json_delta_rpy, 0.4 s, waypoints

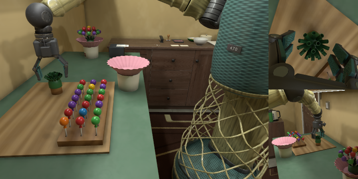R 870 -355 94, -1 -1 -100, -98 21 1, 90. Camera 917 392 380, -46 -76 -46, -86 51 2

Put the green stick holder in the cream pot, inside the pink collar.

{"arm": {"position": {"x": -0.5, "y": -0.5, "z": -5.5}, "rotation": {"roll": -0.2, "pitch": -0.2, "yaw": 0.0}}}
